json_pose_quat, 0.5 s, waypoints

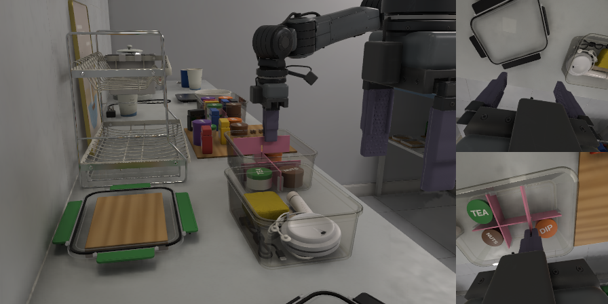R 384 -122 84, 0 0 -100, -1 -100 0, 2. L 419 409 197, 0 0 -100, 0 -100 0, 94. Base. Camera 674 758 324, -20 -93 -29, -98 21 0
{"right": {"position": [0.384, -0.122, 0.084], "rotation": [0.000, 1.000, -0.007, -0.001], "gripper": 0.002}, "left": {"position": [0.419, 0.409, 0.197], "rotation": [0.000, -1.000, 0.000, 0.000], "gripper": 0.094}, "base": [0.000, 0.000, 0.000]}

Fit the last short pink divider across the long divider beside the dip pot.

{"right": {"position": [0.382, -0.121, 0.075], "rotation": [0.000, 1.000, -0.007, 0.001], "gripper": 0.000}}
